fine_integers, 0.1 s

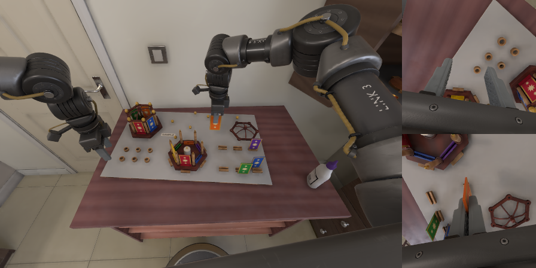R 608 -147 195, 0 0 -100, 98 -19 0, 3. L 498 271 205, -1 0 -100, 98 19 -1, 50. Base. Camera 128 -12 664, 65 -10 -75, -15 -99 0
60775,-14732,19491,24235,19951,-17,259,49785,27065,20454,-20000,-24185,63,5020,0,0,0

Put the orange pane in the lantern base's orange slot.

61610,-9318,21736,24232,19957,32,0,49791,27082,20458,-19996,-24178,67,5020,0,0,0
